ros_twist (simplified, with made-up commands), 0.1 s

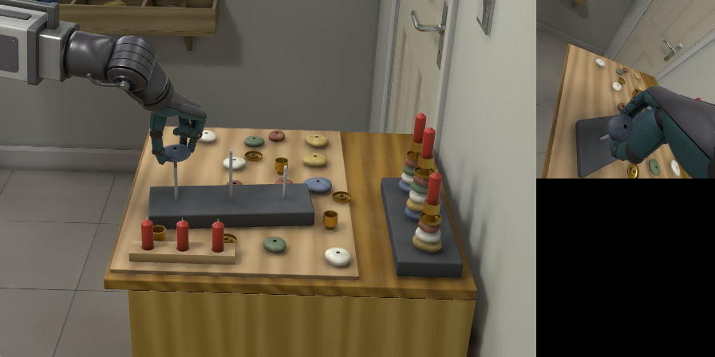R 593 -46 942, -1 0 -100, 71 71 -1, 48, tips 15 14 122, 23 76 123, 6 78 123, -8 28 65, -17 31 57. Base. Camera 572 -1483 1667, 12 87 -48, 99 -12 3

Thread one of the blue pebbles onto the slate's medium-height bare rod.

twist: {linear: {x: 0.000, y: -0.004, z: -0.018}, angular: {x: -0.02, y: 0.07, z: 0.00}}
gripper: {position: 0.033}
thumb: {thumb_x: 0.000, thumb_y: 0.000, thumb_z: 0.000}
index: {index_x: 0.000, index_y: 0.000, index_z: 0.000}
middle: {middle_x: 0.000, middle_y: 0.000, middle_z: 0.000}
ring: {ring_x: 0.000, ring_y: 0.000, ring_z: 0.000}
little: {little_x: 0.000, little_y: 0.000, little_z: 0.000}
cmd_vel: {linear: {x: 0.000, y: 0.000}, angular: {z: 0.00}}
